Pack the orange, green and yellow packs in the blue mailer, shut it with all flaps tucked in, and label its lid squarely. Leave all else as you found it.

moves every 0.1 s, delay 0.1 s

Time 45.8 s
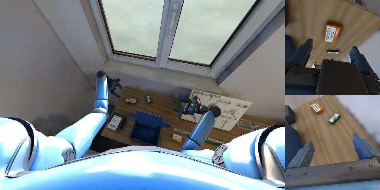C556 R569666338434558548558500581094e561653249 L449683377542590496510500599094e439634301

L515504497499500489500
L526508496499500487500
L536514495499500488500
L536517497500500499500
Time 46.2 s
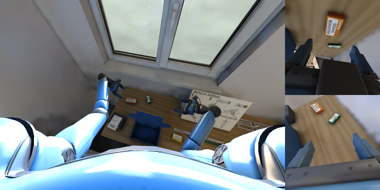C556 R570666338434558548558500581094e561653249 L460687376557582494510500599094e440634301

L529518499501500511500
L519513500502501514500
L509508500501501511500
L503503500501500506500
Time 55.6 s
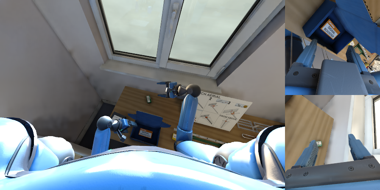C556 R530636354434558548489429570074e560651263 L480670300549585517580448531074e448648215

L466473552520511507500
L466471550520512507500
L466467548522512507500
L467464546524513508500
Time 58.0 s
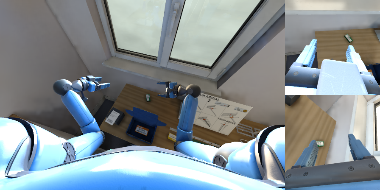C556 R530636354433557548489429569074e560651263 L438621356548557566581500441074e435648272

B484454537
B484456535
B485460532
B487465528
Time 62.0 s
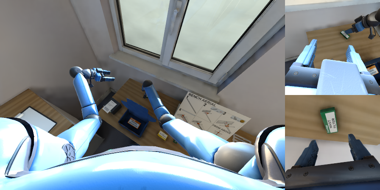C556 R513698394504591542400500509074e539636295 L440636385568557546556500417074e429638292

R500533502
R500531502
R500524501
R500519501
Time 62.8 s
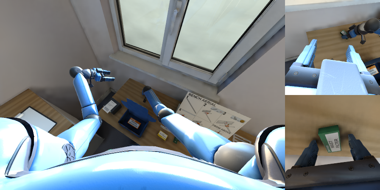C556 R513715395504591542400500509074e537631301 L440636385568557546556500417074e429638292

R500500500500499500460
R500500500500499500460
R500499500500500500460
hold
R500500499500500500460
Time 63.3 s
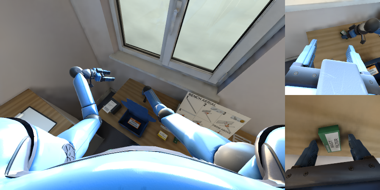C556 R513715395503591542400500508062e537631301 L440636385568557546556500417074e429638292

R500500499500500500460
R500500500500500500460
hold
hold
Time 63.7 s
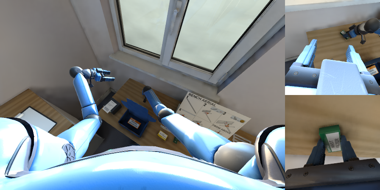C556 R513715395503591542400500508039e537631301 L440636385568557546556500417074e429638292

hold
R499488501
R495474501500499502500
R487461497500495506500
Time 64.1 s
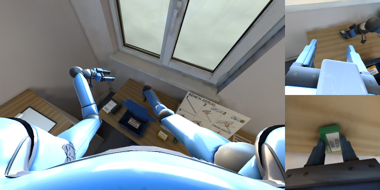C556 R512710395502591542400499508039e538633298 L440636385568557546556500417074e429638292

R479452492500491509500
R473447487500486511500
R468447483501483512500
R466449481502482512500
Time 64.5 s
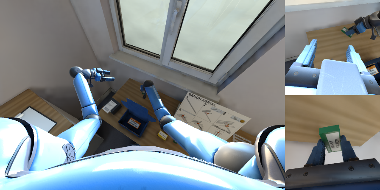C556 R501688390480589541402483489039e540639291 L440636385568557546556500417074e429638292

R464449479503482512500
R463450478504482511500
R462452477504483509500
R460452477503485507500
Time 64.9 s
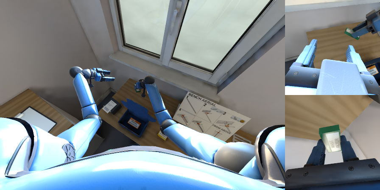C556 R485666380456582537412470463039e540641287 L440636385568557546556500417074e429638292

R458454476502486506500
R457459473502487506500
R456464469501487506500
R458473461501487506500
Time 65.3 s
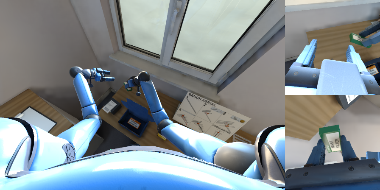C556 R467648367443577529424464445039e535639287 L440636385568557546556500417074e429638292

R462482452501486506500
R469494445501486505500
R475503442500487505500
R483511440500488505500
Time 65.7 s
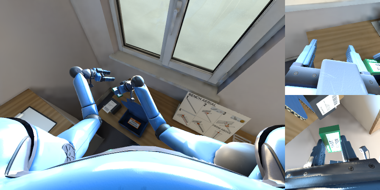C556 R454644344432572518440460431039e533643278 L440636385568557546556500417074e429638292

R491518441500489504500
R502527445502490500500
R512535452504491496500
R523543467506494490500
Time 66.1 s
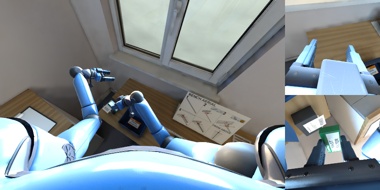C556 R454656320430571510451462421039e543650262 L440636385568557546556500417074e429638292

R533549482507496485500
R540551494508497482500
R542550501509498480500
R539546502508498481500
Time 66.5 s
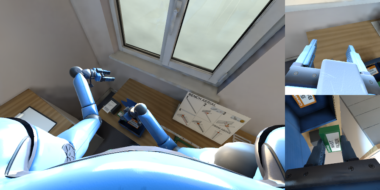C556 R470678316449585516449486415039e552653251 L440636385568557546556500417074e429638292

R534540500506498485500
R523531499504499490500
R512522500502500494500
R505512500
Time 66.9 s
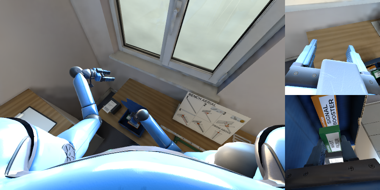C556 R481692316464591521449500414039e556653246 L440636385568557546556500417074e429638292

hold
hold
hold
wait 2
R501511499
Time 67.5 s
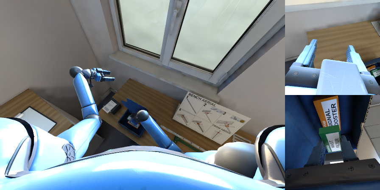C556 R481693316464591521449500414039e556653246 L440636385568557546556500417074e429638292

R502523498
R503528498
R503528498501500501500
R502523498
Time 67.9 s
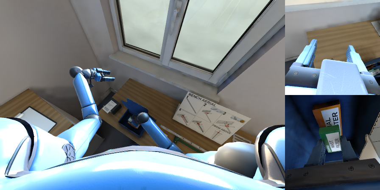C556 R482704316464591522449500414039e558653244 L440636385568557546556500417074e429638292

R501515499500500500517
R500507500
hold
hold
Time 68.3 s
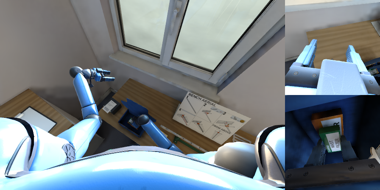C556 R482709316464591521449500414040e558653244 L440636385568557546556500417074e429638292

hold
hold
hold
hold
R500488500
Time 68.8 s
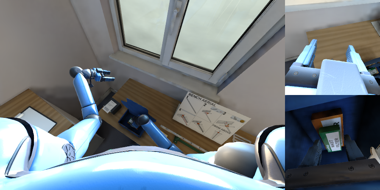C556 R482709316464591522449500414056e558653244 L440636385568557546556500417074e429638292

R499475501
R499462500
R500452498501498501500
R498447488508492504500
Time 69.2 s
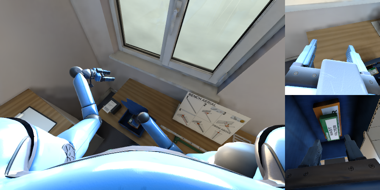C556 R482693315463590522450500413056e558653245 L440636385568557546556500417074e429638292

R496447478515486508500
R497446473519483510500
R499445475521483510503
R501443489521484506500
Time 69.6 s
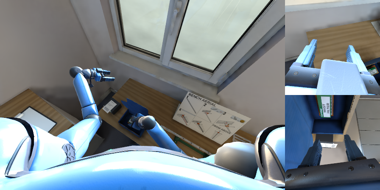C556 R481669306445577534470519407056e568652235 L440636385568557546556500417074e429638292

R502442507521487501509
R504448525518491495500
R507454538515495491513
R513459545512499489500
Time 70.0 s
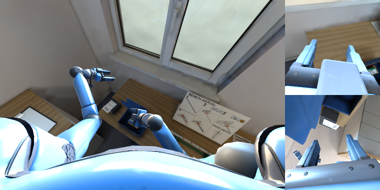C556 R483646314443569545485545412071e561653241 L440636385568557546556500417074e429638292

R519464546510501487507
R526469546510503485500
R532476547510504484508
R538489546510504481500
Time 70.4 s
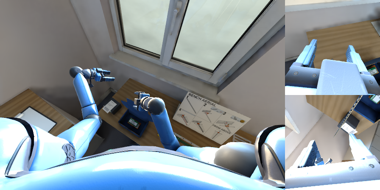C556 R494632335459571557494561421086e547651259 L440636385568557546556500417074e429638292

R543503545511504479508
R545517540511504477500
R546527534511503476500
R547530532510502476500
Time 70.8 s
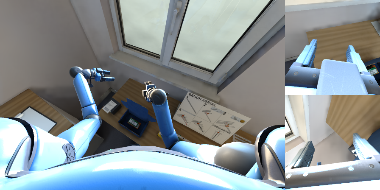C556 R513638353486570570513572431094e549651260 L440636385568557546556500417074e429638292

R546528533510502476500
R542525531509502478500
R538522528507502481500
R528516521505502486500
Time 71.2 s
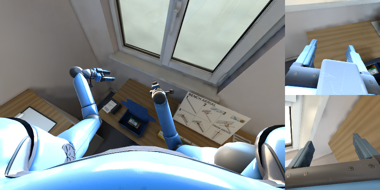C556 R531649367509561579535572440094e552652257 L440636385568557546556500417074e429638292

R519511514503502491500
R510506507502501495500
hold
hold
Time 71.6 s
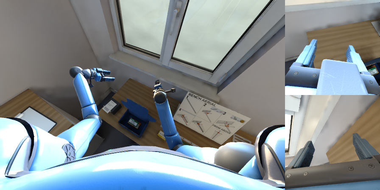C556 R536651371515558580540571442094e553652257 L440636385568557546556500417074e429638292

hold
hold
B496502496
B490506490
B483511483
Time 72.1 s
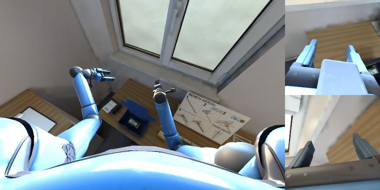C556 R536652371515558580540571442094e552652254 L440637385568557546556500417074e429638291

B477515477
B471519470
B466522465
B461526460
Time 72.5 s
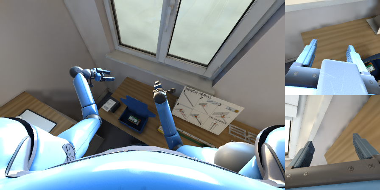C556 R536652371515558580540571442094e552652253 L440636385568557546556500417074e429638291

B458528456
B455530453
B453532451
B452532451
